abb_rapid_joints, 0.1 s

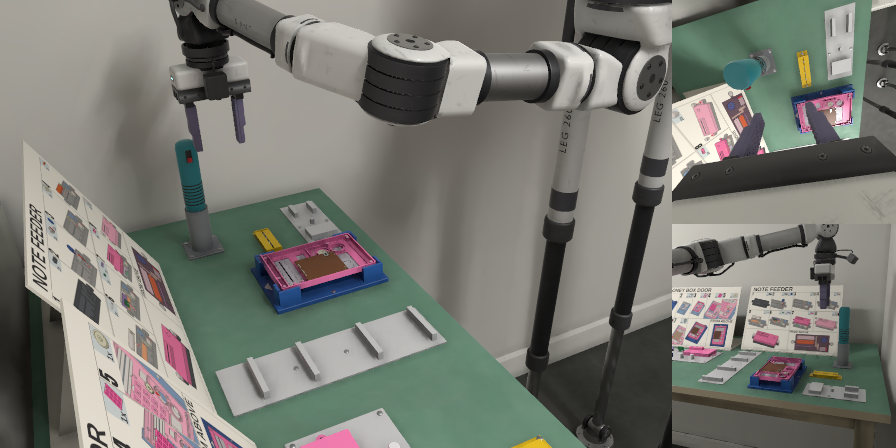R joints -3 97 80 79 85 101 20, 709 -356 224, -1 -1 -100, -99 12 0, 58. Torso joints 644. Base. Camera 1020 557 581, -43 -76 -48, -86 51 -5
MoveAbsJ [-2.5,96.9,79.9,78.6,84.8,100.9,19.5], vmax, fine, tool0;
g_MoveTo 58.1;
Set_torso [644.2];
Set_base [0.0,0.0,0.0];

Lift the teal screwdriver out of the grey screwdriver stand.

MoveAbsJ [5.3,98.6,80.9,66.1,85.6,101.3,24.3], vmax, fine, tool0;
Set_base [-0.1,0.0,0.0];
